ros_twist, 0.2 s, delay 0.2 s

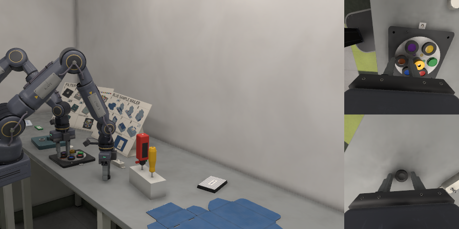R 376 -414 15, 0 0 -100, 83 56 0, 51. L 393 -113 40, 0 -1 -100, 97 -26 0, 34. Base. Camera -678 -1422 651, 82 52 -24, 55 -84 4

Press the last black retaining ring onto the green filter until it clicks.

right_twist: {linear: {x: 0.000, y: 0.000, z: 0.000}, angular: {x: 0.00, y: 0.00, z: 0.00}}
right_gripper: {position: 0.024}
left_twist: {linear: {x: 0.001, y: 0.001, z: -0.005}, angular: {x: 0.00, y: 0.00, z: 0.00}}
left_gripper: {position: 0.024}
cmd_vel: {linear: {x: 0.000, y: 0.000}, angular: {z: 0.00}}
